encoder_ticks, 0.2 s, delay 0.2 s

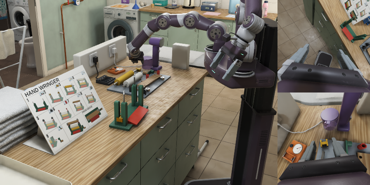R joints 27 70 14 55 114 -54 127, 470 -590 96, -21 -72 -66, -96 29 0, 53. L joints 73 -10 2 140 39 49 95, 232 372 365, 49 -4 -87, 20 -97 16, 94. Torso joints 850. Base. Camera 700 1618 836, -10 -91 -40, -99 10 0
2361,2849,2206,2671,3343,1437,3497,53,2874,1931,2066,3642,2495,2609,3130,94,850,0,0,2048

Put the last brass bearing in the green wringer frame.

2356,2842,2210,2677,3341,1435,3504,53,2877,1941,2068,3634,2496,2609,3126,94,850,-4,-28,2048
